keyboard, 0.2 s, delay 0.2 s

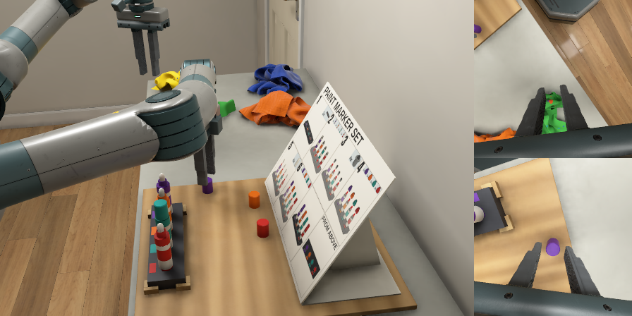R -102 685 1098, 0 100 0, 31 0 95, 42. L -256 502 1347, 0 100 0, -93 0 36, 27. Camera 746, -2 50 86, 100 4 0

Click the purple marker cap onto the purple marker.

R> f3
